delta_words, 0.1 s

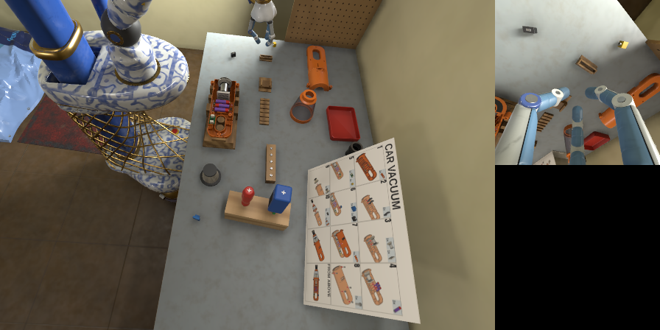R 124 682 884, 16 98 -7, 99 -16 4, 29, tips 0 -23 147, 19 11 147, -20 11 147. Base. Camera 1582, 8 90 44, 100 -8 0

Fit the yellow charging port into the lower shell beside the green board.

R right 28 down 16 away 54 tipaway 1 cw 8 tipright 2 open 1t500500500i500500500m500500500 B500500500
